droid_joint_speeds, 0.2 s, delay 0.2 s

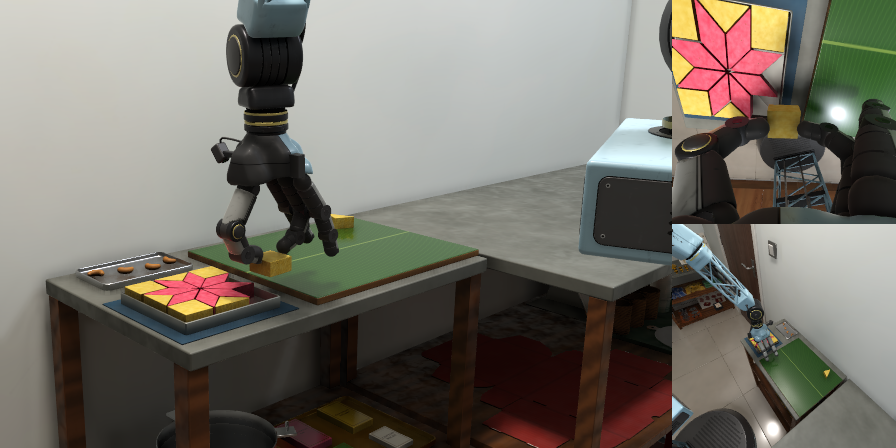R joints -20 44 -31 118 40 30 67, 621 -58 852, -1 -4 -100, -29 -96 4, 34, tips 0 -30 158, 30 108 170, 0 27 160, -30 96 176. Torso joints 534. Camera 99 906 1174, 39 -89 -24, -91 -41 2

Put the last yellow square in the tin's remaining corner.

[-0.02, 0.02, 0.01, -0.01, 0.02, -0.01, 0.05, 0.87, 0.000, 0.000, 0.000, 0.000, 0.000, 0.000, 0.000, 0.000, 0.000, 0.000, 0.000, 0.000, 0.000]
